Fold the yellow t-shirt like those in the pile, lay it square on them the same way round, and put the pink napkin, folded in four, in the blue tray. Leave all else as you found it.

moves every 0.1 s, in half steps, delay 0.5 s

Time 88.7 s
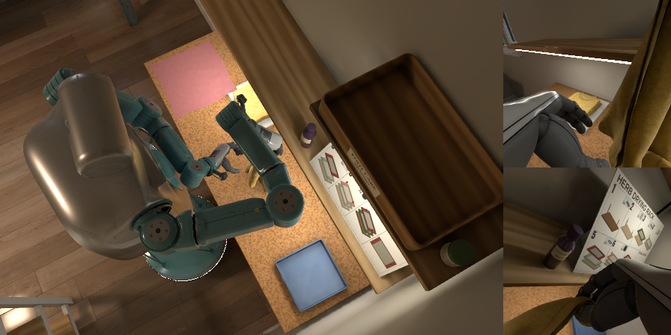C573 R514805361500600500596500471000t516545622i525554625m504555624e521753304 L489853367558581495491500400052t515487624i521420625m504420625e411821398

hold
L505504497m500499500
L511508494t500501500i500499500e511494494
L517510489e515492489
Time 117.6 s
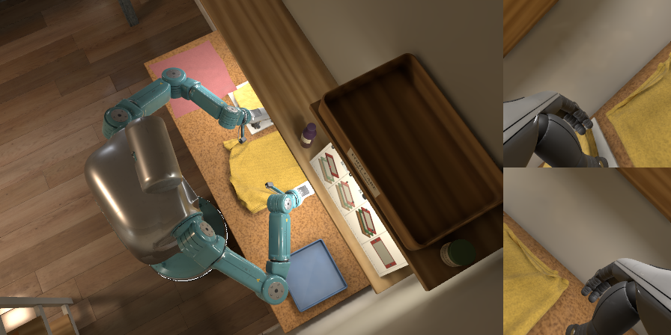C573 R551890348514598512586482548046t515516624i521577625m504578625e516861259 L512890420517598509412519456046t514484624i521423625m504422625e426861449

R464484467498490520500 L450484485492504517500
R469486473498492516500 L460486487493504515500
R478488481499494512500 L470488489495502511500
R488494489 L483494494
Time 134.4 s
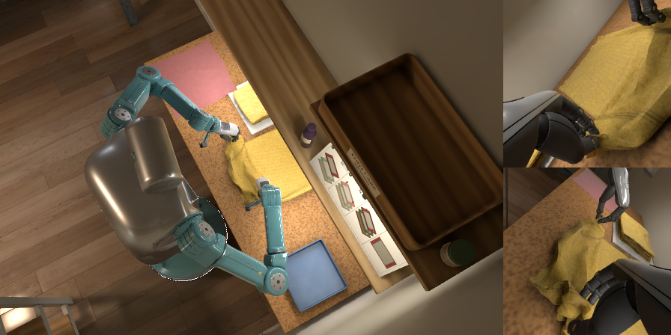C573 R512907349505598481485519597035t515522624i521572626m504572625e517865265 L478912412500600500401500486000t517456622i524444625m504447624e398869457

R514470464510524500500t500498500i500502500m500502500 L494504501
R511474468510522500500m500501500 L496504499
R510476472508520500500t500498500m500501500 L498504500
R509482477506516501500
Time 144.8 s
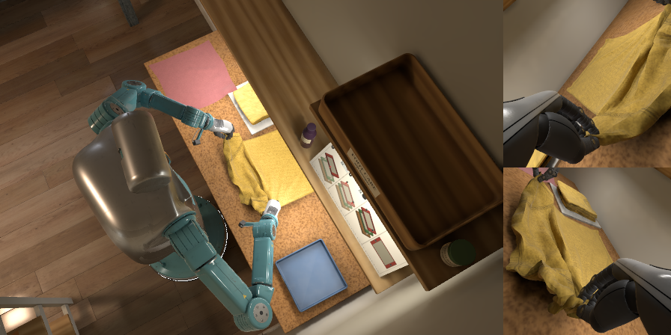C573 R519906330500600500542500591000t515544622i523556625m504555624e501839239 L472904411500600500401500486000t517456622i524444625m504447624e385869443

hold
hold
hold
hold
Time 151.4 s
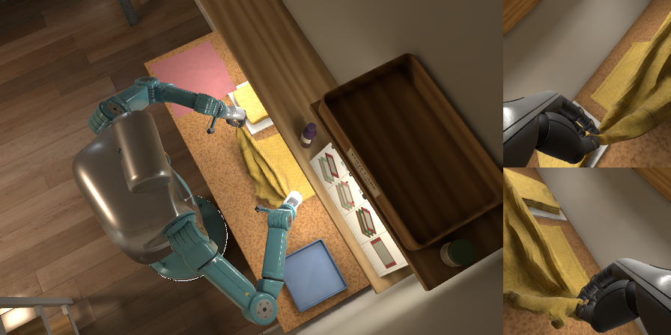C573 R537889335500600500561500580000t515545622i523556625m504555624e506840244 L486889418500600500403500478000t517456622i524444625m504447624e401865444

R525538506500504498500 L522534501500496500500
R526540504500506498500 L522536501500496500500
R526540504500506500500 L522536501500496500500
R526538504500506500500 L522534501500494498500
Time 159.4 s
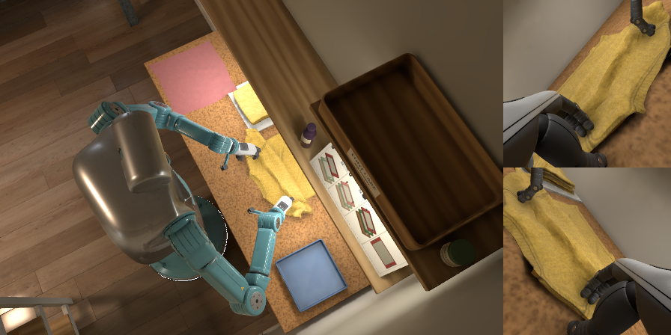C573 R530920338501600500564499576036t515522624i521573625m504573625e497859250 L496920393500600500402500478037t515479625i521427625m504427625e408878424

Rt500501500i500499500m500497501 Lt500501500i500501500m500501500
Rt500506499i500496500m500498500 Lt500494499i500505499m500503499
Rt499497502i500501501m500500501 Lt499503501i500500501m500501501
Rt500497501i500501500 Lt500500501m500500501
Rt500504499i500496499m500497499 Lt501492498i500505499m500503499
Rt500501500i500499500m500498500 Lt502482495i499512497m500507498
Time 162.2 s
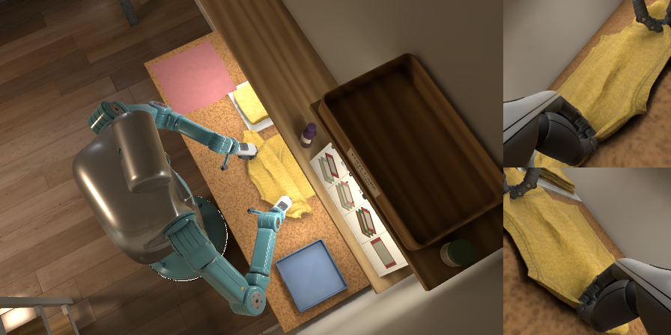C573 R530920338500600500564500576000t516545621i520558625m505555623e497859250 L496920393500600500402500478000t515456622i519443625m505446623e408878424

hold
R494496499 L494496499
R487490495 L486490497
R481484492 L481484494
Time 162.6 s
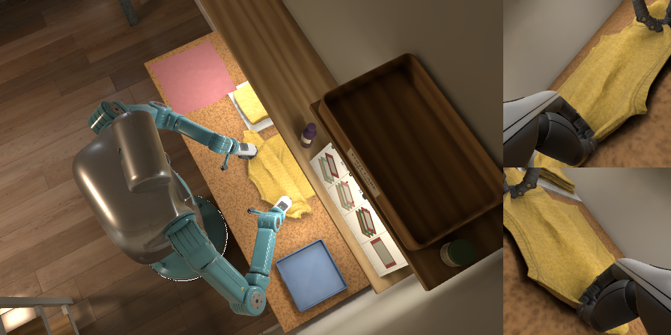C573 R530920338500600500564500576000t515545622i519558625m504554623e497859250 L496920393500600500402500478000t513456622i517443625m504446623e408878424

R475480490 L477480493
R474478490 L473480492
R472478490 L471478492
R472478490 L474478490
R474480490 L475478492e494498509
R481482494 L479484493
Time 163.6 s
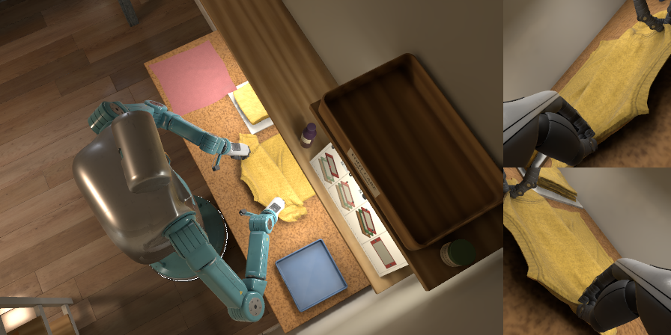C573 R522913335501600500564500576000t515545622i519558625m504554623e496855244 L488913391500600500402500478000t513456622i517443625m504446623e404879425

hold
hold
R500492500e498494502 L500492500e493500484
R500476500e491486502 L500476500e485494468
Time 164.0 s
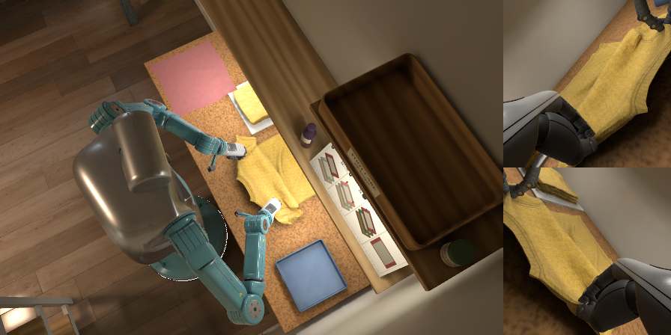C573 R519910334501600500564499576000t515545622i519558625m504554623e496853243 L485911389500600500402500478000t513456622i517443625m504446623e403878426

R500460500e487476501 L500460498e482482459
R500450500e487470501 L498448500e485474458
R500446500e489466502 L500446500e488470461
R500452500e489468502 L500452500e489468467
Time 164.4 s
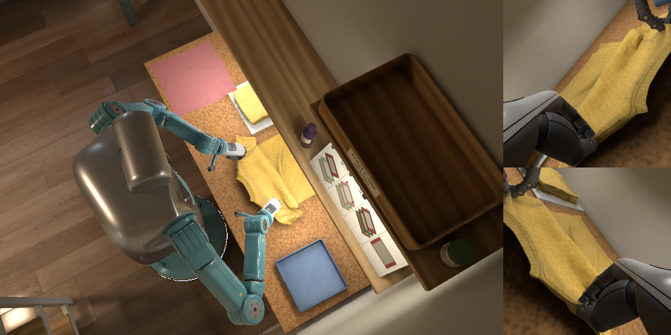C573 R519910334500600500564500576000t515545622i519558625m504554623e496853242 L485910390500600500402500478000t513456622i517443625m504446623e403878426

R500458500e489468502 L500458500e490466471
R500460500e487470503 L500460500e490466469
R500466500e485472503 L500468500e487468466
R500482500e485484505 L500482500e487478466
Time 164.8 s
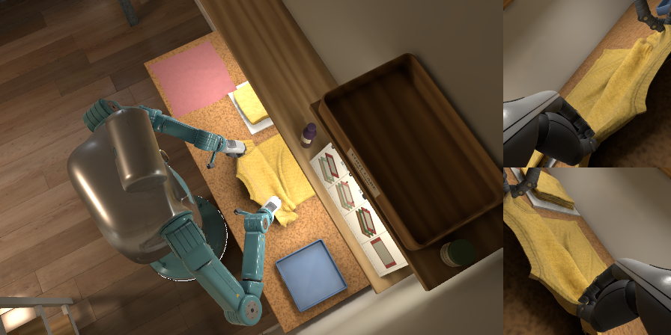C573 R519901334500600500564500576000t515545622i519558625m504554623e494848243 L485901389500600499402500478000t513456622i517443625m504446623e400875419

Re489496504 Le491492477
hold
hold
hold
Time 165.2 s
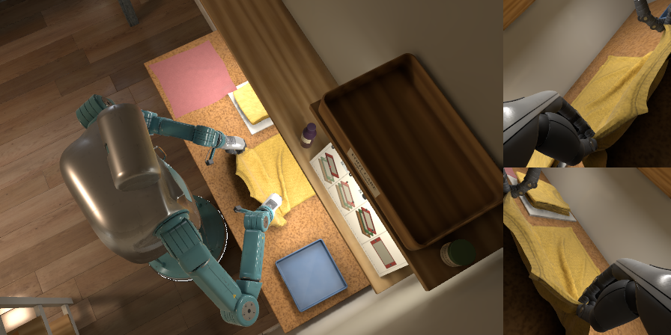C573 R519892334500600500564500576000t515545622i519558625m504554623e491841243 L485892389500600499402500478000t513456622i517443625m504446623e398868412

hold
hold
L500500500
hold
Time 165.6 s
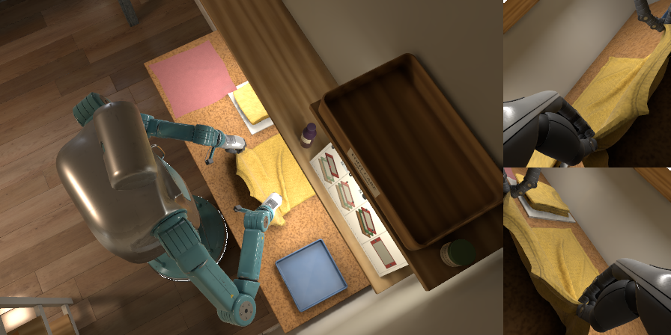C573 R519891334500600500564500576000t515545622i519558625m504554623e489839243 L485891390500600500402500478000t513456622i517443625m504446623e396865407

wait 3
R498504500500496500500 L498506500
R494510501500490500500 L494512499e495498511
R491518502500486500500 L492518500e491498514
R489522504500484500500 L491520502
R489522504500482502500 L490524500
R487524503500482502500 L488524499
R487522503500484500500 L488522499
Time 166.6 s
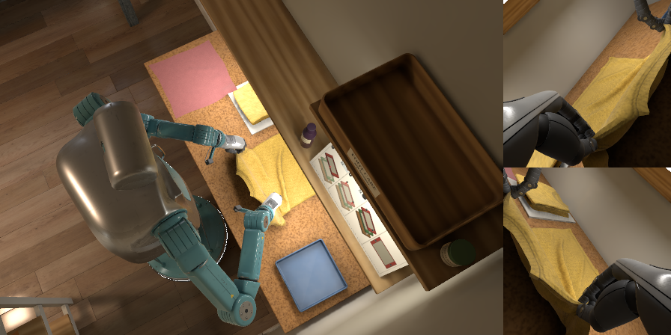C573 R519891334500600500564500577000t515545622i519558625m504554623e489839243 L485891389500600500402500478000t513456622i517443625m504446623e396866407

R485520501500486500500 L488520497
R484516497498488502500 L487518495
R483514494498492502500 L485514495500502502500
R481512492496494501500 L481512492499504504500
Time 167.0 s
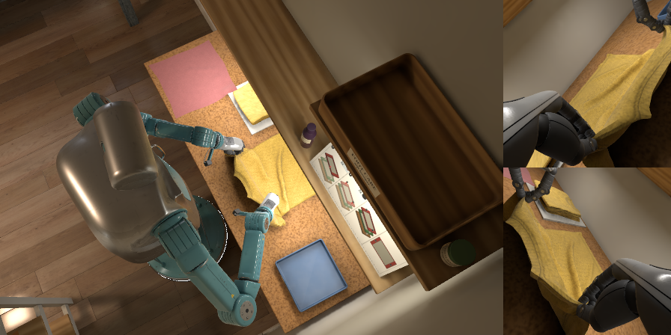C573 R516895335500600500554500584000t515545622i519558625m504554623e489838243 L483895389500600500402500478000t513456622i517443625m504446623e393866409

R475512490493494503500 L478512489499504504500
R474512488493496505500 L478512489501504504500
R474512488493496505500 L478512489501504506500
R476510489493496505500 L476512487499506506500
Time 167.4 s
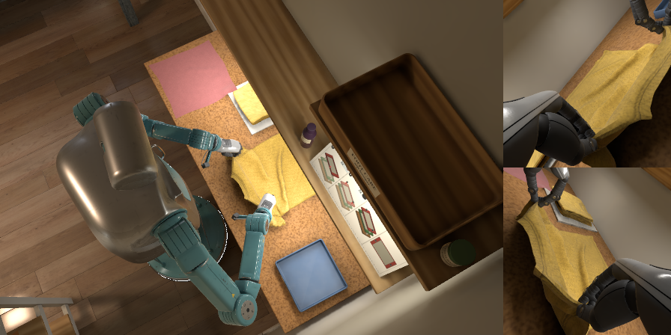C573 R513900335500600499545501589000t515545622i519558625m504554623e490838243 L480900389500600500402500478000t513456622i517443625m504446623e389866409

R476510487493496503500 L478510487499506506500
R476510487493496503500 L480508489499504504500
R480508489493496503500 L482508490499504504500
R485506493493498503500 L486506491499504504500
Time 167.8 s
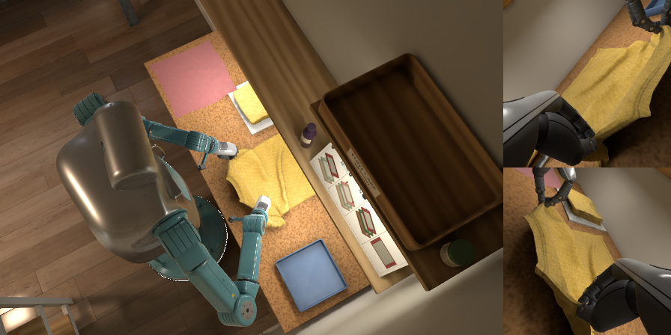C573 R509902332498600495541505591000t515545622i519558625m504554623e489838242 L476902387498600500402497481000t513456622i517443625m504446623e386867409

R489504495 L489504493
R493502496498500502500 L495504497500502502500
L498502500
R500500500 L500500500
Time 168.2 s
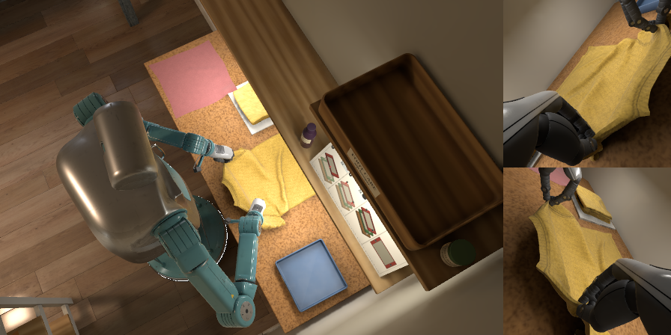C573 R503904329496599490539511592000t515545622i519558625m504554623e488838241 L471905384494600499401493484000t513456622i517443625m504446623e384867408

hold
hold
hold
hold
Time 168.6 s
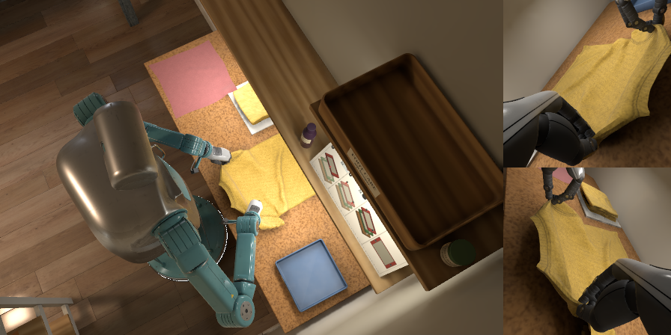C573 R501905328495599487538514592000t515545622i519558625m504554623e488838241 L469906383492600499401491486000t513456622i517443625m504446623e382867408

R494500499 L495504495
R486500499 L490510492
R478500497 L485514486
R474500498 L483518484
R473500500 L483518484
R476500505 L487516487
R481502510 L492514490
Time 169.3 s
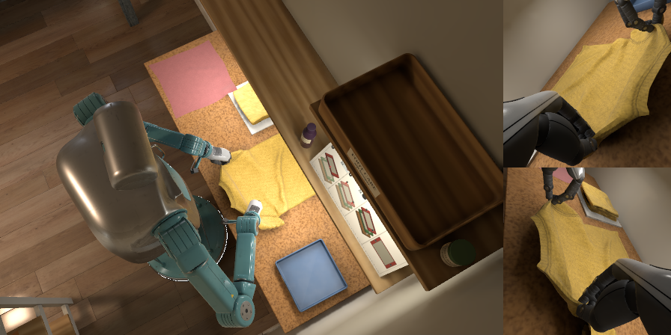C573 R500905328494599487538515592000t515545622i519558625m504554623e488838241 L469906382491600499401491487000t513456622i517443625m504446623e382867408

R486506517 L497512493
R487508524 L501510496
R486510526 L501510496
R486510528 L501512494
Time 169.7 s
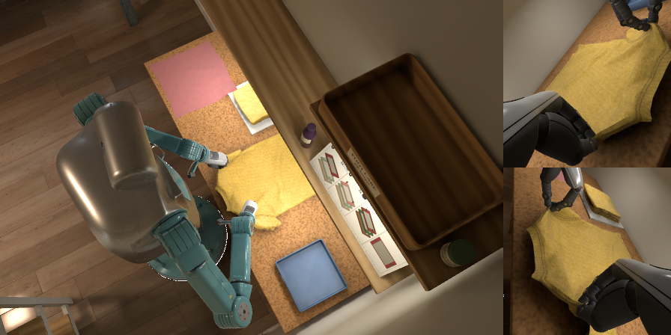C573 R495905328495599487538514592000t515545622i519558625m504554623e486839241 L465909379491600499401491487000t513456622i517443625m504446623e379868406

R485512530 L501510494
R485512530 L501510494
R485514530 L501510496
R485512530 L503510497
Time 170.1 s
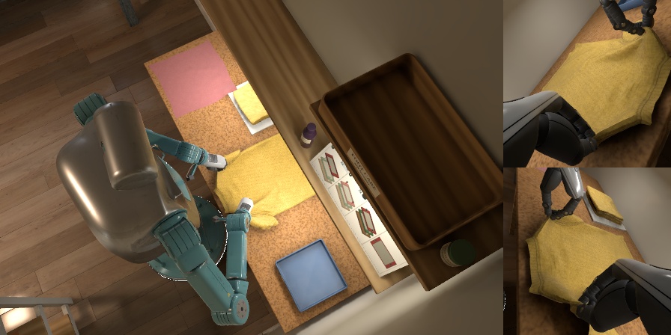C573 R492906331494599487538515591000t515545622i519558625m504554623e484843243 L464912378491600499401491487000t513456622i517443625m504446623e378868405

R486512528 L503508497
R489512524 L501506496
R489510520 L501506496
R490508518 L501506496
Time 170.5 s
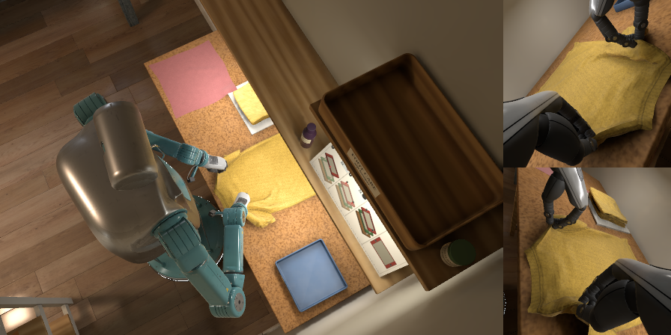C573 R489909337494599486538515592000t515545622i519558625m504554623e481850249 L465914377491600499401491487000t513456622i517443625m504446623e378868404

R493506515
Rt502513494i501485494m500498499 L500502498t504486494i503516494m501502499
Rt501499500i502495498m500502501 Lt502499500i503506498m500497501
Rt500488503i502503500m500507502 Lt501510502i503497500m500493502
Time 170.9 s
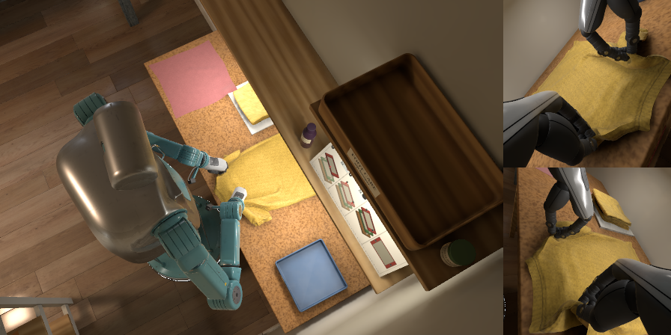C573 R486912343494599486538515591000t515545622i519558625m504554623e478855254 L465916376491600499401491487000t513456622i517443625m504446623e378868403

Rt499486503i501504500m500508502 Lt500512502i502495500m500492502
Rt499486503i500505501 Lt500513502i501494500
Rt500495501m500502501 Lt500506501i501497500
Ri500501500 Li500499500
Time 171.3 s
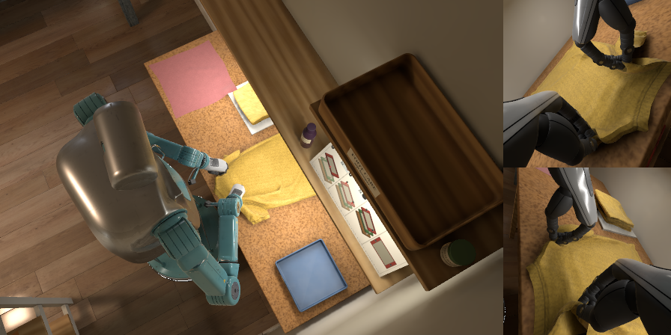C573 R484913346495599486538515592000t515545622i519558625m504554623e477857257 L465917375491600499401491487000t514456622i518443625m504446623e378868403

Rt500500499i500502500m500501500 Lt500502500i500497500m500497500
Rt500497500i500503500m500503500
Rt500497500
hold
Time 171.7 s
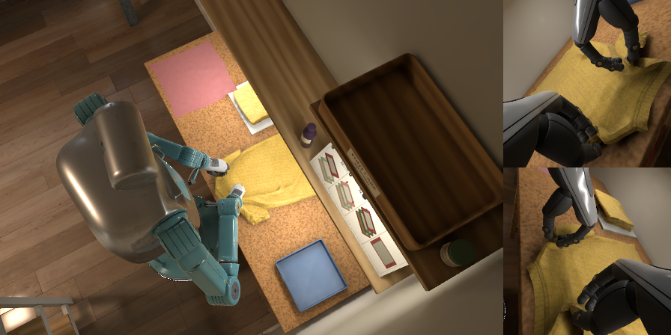C573 R484913346495599487538515592014t515532624i521561625m504562625e477857257 L465917375491600499401491487013t515467624i521439625m504439625e378868403

Rt500498500i500502500m500502500 Lt500503500i500497500m500497500
Rt500496500i500504500m500504500 Lt500504500i500496500m500496500
hold
hold
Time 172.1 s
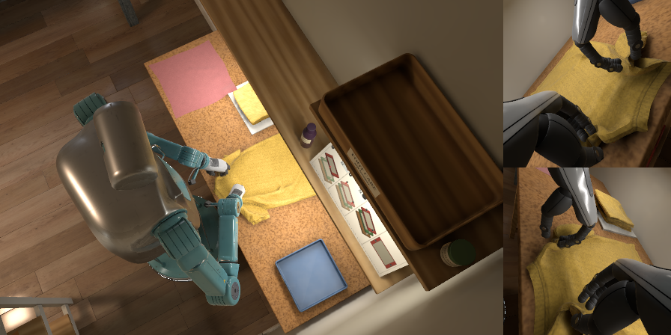C573 R484913346494599487538515592019t515530624i521564626m504564626e477857257 L465917375491600499401491487020t515471624i521436625m504435625e378868403

hold
hold
Rt500499500i500501500m500502500 L500498500t500502500i500498500m500499500
R502492498 L502492502
R507480497i500501500 L501484506t500503500i500498500m500498500
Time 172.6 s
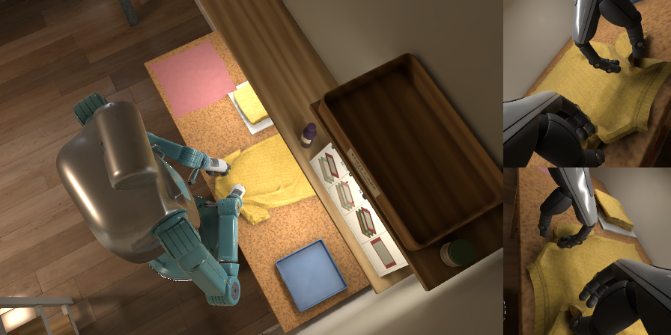C573 R484913346494599487538515592027t515526625i521568626m504568626e477857257 L465917375491600499401491487027t515474624i521432625m504432625e378868403

R511470496t500498500i500502500m500502500 L500474510m500498500
R511464494 L499468514t501503500i500498500m500497500e505496515
R514460493t500497500i500503500m500502500 L500462516e508496518
R516458493i500501500 L502462517t500503500i500497500m500497500e509496516
R518460494t500497500i500503500m500502500 L502462517t500502500
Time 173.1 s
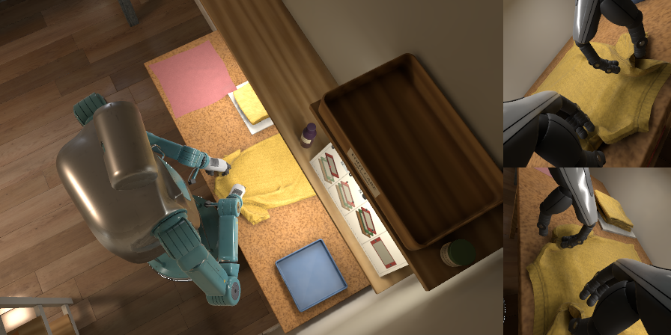C573 R485912345494599487538514592031t515524625i521570626m504570626e477857257 L465916375491600499401491487031t515476624i521430625m504430625e379868403

R518462492 L502464517
R524468485 L501468523
R531472480502502498500 L504472528500500498500
R541476474 L505472534501500496500
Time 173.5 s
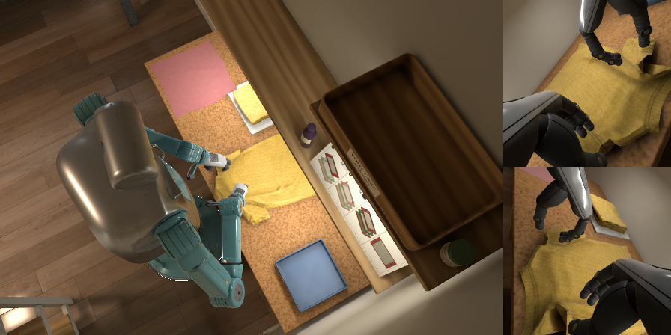C573 R487904344495599487538514592035t515522625i521572626m504572626e480854256 L465909378491600499401491487036t515479624i521428625m504427625e379868406

R543476471502504500500 L506472538501500496500
R548476468502504498500 L507470541501500496500
R551478466502506498500t501499500m500501500 L507472543501500496500t500501500i500499500
R551478464502506498500 L507472543501500494500
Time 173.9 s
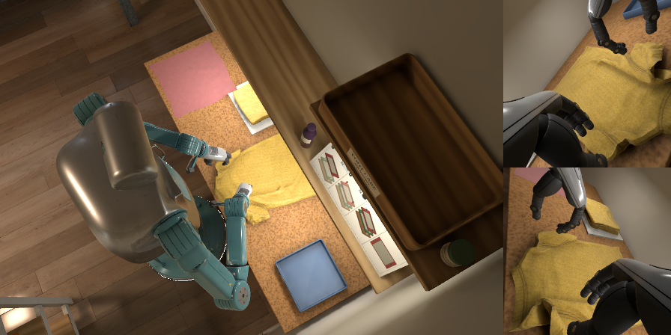C573 R492896342495599487538514592039t515520625i521574626m504574626e485851254 L466901383492600499401492487039t515480624i521426625m504426625e380867409

R551480466502506498500 L507476543
R546482467502504498500 L508478537501500496500
R541484472502504498500t500499500i500501500 L507480534501500496500m500499500
R532488476 L506482528501500496500
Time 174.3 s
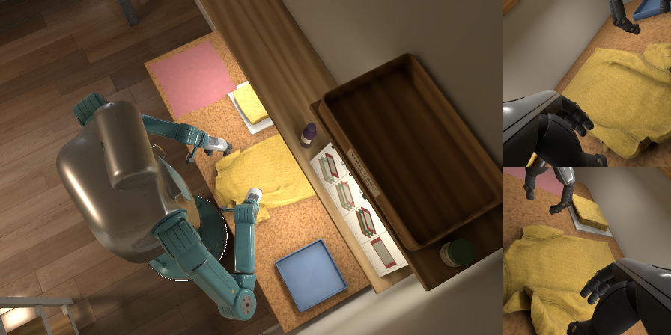C573 R502891336495599489540512591039t515520625i521574626m504574626e489843247 L467895391495600499401495487039t515480624i521426625m504426625e380865414

R524490483502502500500 L503488521501500496500
R514494491500502500500 L502494511
R505498497
L500500500
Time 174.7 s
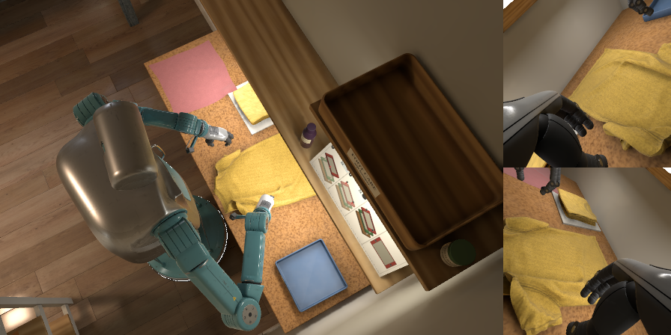C573 R512887329496600491544510589040t515519625i521574626m504575626e492832240 L469890399498600500401498487040t515481624i521425625m504426625e380863419

hold
R498502500 L500502500500498500500
R494510499502504500500 L500510500500496500500
R490518498502510498500i500499500 L500520498498492500500
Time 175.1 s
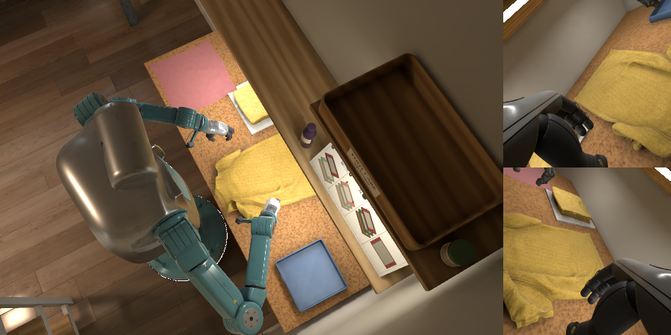C573 R516885326496600492545509589041t515519625i521575626m504575626e494826237 L469888403500600500401500487041t515481624i521425625m504425625e379862422

R486528497503514497500 L500530498498488500500
R482534498503516497500 L500538498498484500500
R478542497503520497500 L500546500498482500500
R476546497505522497500t500501500 L500548498496480499500i500499500
R475550494505524497500 L500550498496478499500i500501500m500501500
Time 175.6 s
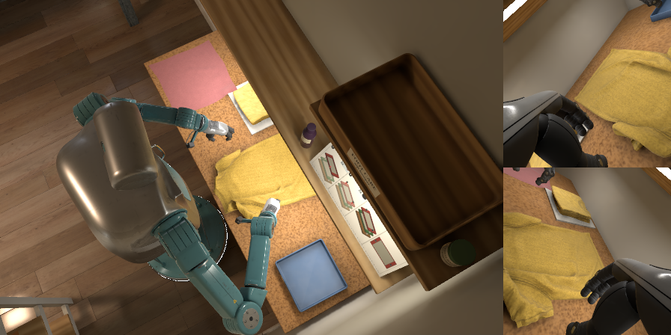C573 R516886326496600492546509588041t515519625i521575626m504575626e493827237 L469889403500600500401500485041t515481624i521425625m504425625e379862422

R477550495503524497500 L500552498498478498500
R476550497503522497500 L501552496498482498500i500501500
R478548497503520497500 L501550496498484500500i500499500e497508477
R480546500503516497500 L503542497498486500500t500499500i500500501
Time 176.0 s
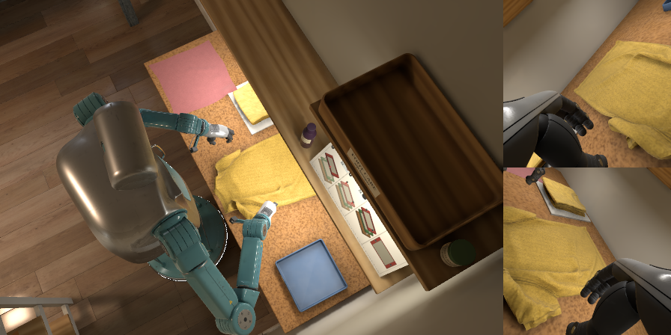C573 R512893325497600495557506582041t515519625i521574626m504575626e487833237 L470897403500600499403500475041t515481624i521425625m504425625e377864417

R485542501502514498500 L503538497498488500500
R491536502502510500500 L504530491i500501500
R494532501500506500500 L507522487
R495530503500504500500 L510518482
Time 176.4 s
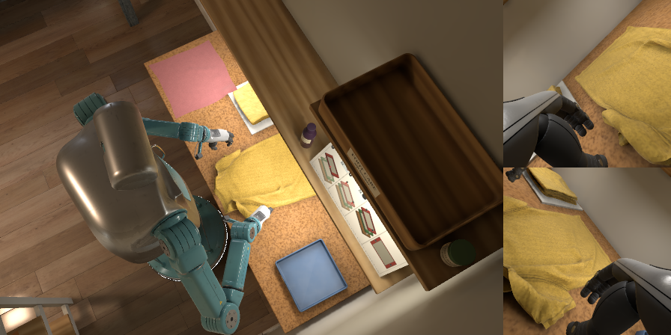C573 R507904324499600498570502572040t515519625i521574626m504575626e475842237 L470907402502600497408500461040t515481624i521426625m504426625e375866410

R497528503 L511516478
R500524502500502500500 L511514480
R500518500 L508510483
R500510502500502500500
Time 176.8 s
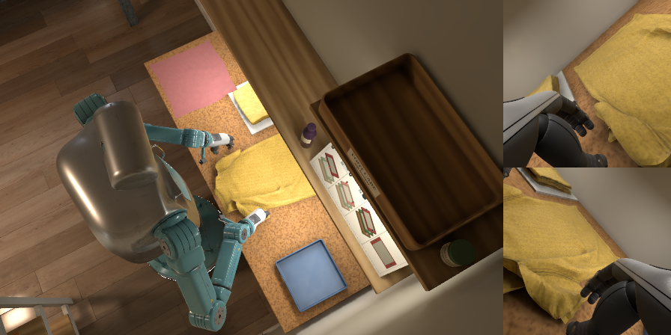C573 R504912324500600500577500564040t515519625i521574626m504575626e466849240 L470916401502600495412500453040t515480624i521426626m504426625e376868406

L500502498
hold
Rm500499500
Rt500502500i500497500m500497500 Lt500498500i500502500m500502500
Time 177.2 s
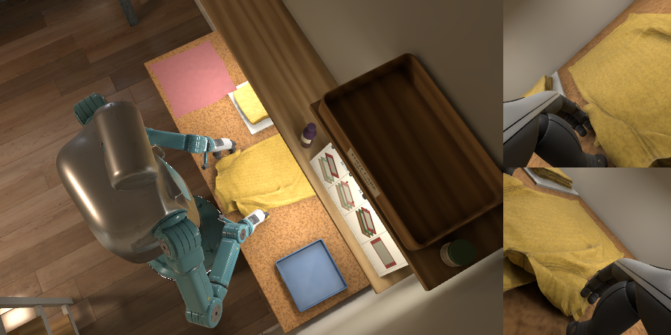C573 R503918325500600500578500562040t515519625i521574626m504575626e463851242 L473919397502600496412500453039t515480624i521426625m504426625e378869402

Rt500504499i500497499m500498499 Lt500496500
Rt500502500i500498500m500498500 Lt501488498i499508499m500504499
Rt500504499i500497499m500498499 Lt501481495i499512497m500507498
Rt500508499i500494499m500496499 Lt502480495i499513497m500508498
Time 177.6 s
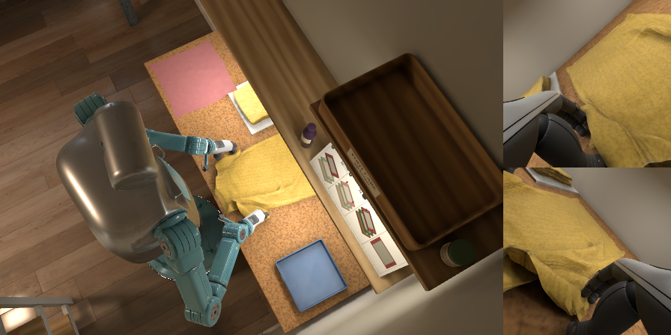C573 R503920325500600500579500561040t515519625i521574626m504574626e462852243 L473920396502600496412500453039t515480624i521426625m504426625e378869401

Rt500503500i500496500m500497500 L500500498t501485495i500511497m500507498
Rt500506499i500496499m500498499 Lt500494499i500505500m500504500
Rt501513497i500491498m500495499 Lt499502502i500501501
Rt502520494i499486496m500492498 Lt499504502i500499501
Rt502521493i499485496m501491498 Lt500504502m500501501
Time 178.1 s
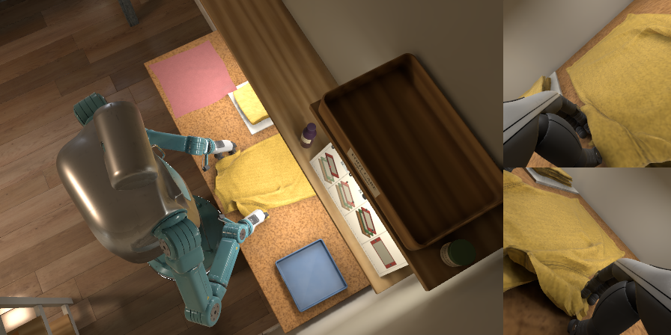C573 R503920325500600500579500561034t516523624i521572625m504571625e462852243 L473920396502600496412500453018t516466622i521436624m504431624e378869402

Rt501516494i499489497m501492498 Lt500502501i500500501m500502500
Rt501511496i500491498m500494499 Lt500497500i500503500m500503500
Rt501512496i500490497m500495499 Lt500493498i500505499m500504499
Rt501513495i500488496m500496499 Lt501485494i500510496m500506498
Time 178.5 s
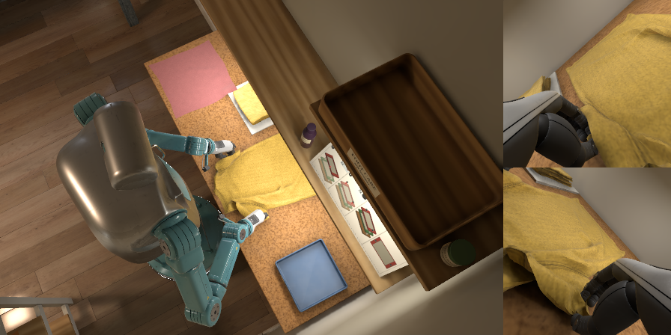C573 R503920325500600500579500561017t516533622i521564624m504567624e462852243 L473920396502600496412500453005t516459621i520442623m504437624e378869401

Rt501514494i500487495m500495499 L502502498t502484494i500511496m500507498
Rt501515493i499486495 Lt502484493i499512495m500506498
Rm500496499 Lt503484493i499513495m500504499
Rt501516493i499486495m500496499 Lt503483492i499515494m500504499
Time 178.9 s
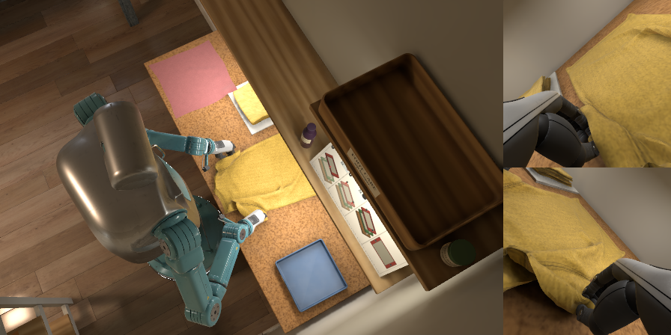C573 R503920325500600500579500561000t517543620i520557623m504558622e462852243 L473920396502600496412500453005t516461622i520442624m504439624e378869401

Ri500485494m500496499
Rt502517493 Lt503482492i499516494
Rt502518492i499485494m500495498 Lm500503499
Ri498485494
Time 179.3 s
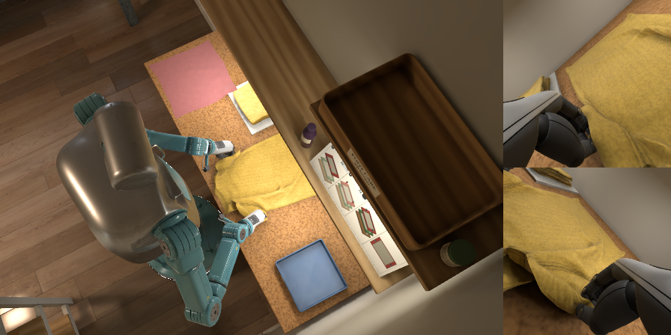C573 R503920325500600500579500561000t516544620i521557624m504555622e462852243 L474920395502600496412500453000t515457621i521443624m504445622e379869401

Ri497484494 Lt503481491i500517493m501504499
R500502500m501495498
Rm501494498
Rt503519491i500483493 Lt503480491i499517493
hold
Lm500504498
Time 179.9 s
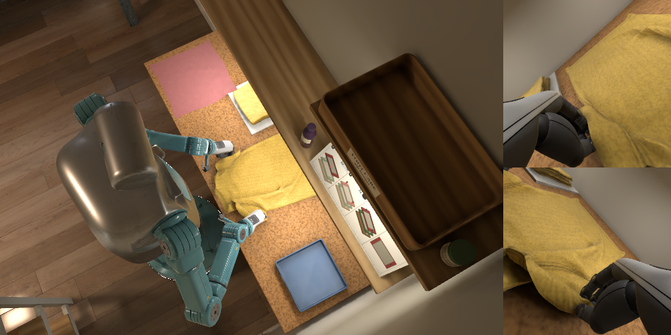C573 R503920325500600500579500561000t516544621i523556624m504554623e462852243 L474920395502600496412500453000t515456621i520443624m504447622e379869401

Rm500494497 Li497518493m500505498
hold
Rt503520491
Lt504482491
